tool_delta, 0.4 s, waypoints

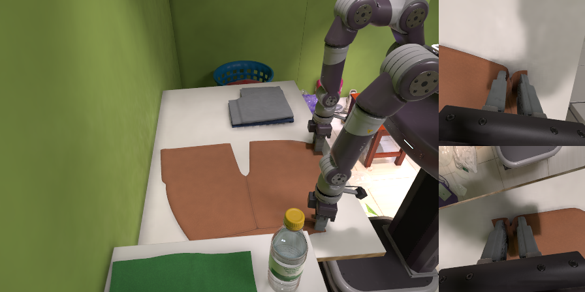R 339 762 876, 0 100 0, -2 0 -100, 21. L 258 761 526, -1 100 -1, -21 -1 -98, 21. Base. Camera 776, -3 65 76, 100 5 0

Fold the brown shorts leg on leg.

R500506502500500499489 L501494503501500500489 B500500500
